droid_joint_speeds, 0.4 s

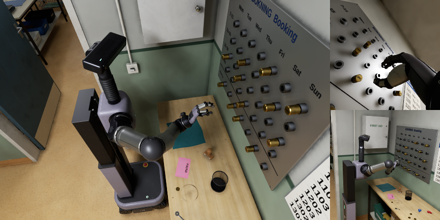R joints 136 46 28 134 -34 97 -48, 519 -133 1255, 100 0 0, 0 0 100, 40, tips 13 13 104, 20 66 105, 5 66 105, -8 34 56. Torso joints 832. Base. Camera 279 -757 1994, 2 66 -75, 99 -12 -7

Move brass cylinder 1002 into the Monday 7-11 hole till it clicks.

[-0.16, -0.16, 0.12, -0.33, 0.08, -0.10, 0.13, 0.50, 0.000, 0.000, 0.000, 0.000, 0.000, 0.000, 0.000, 0.000, 0.000, 0.000, 0.000, 0.000, 0.000, 0.000, 0.000, 0.000]
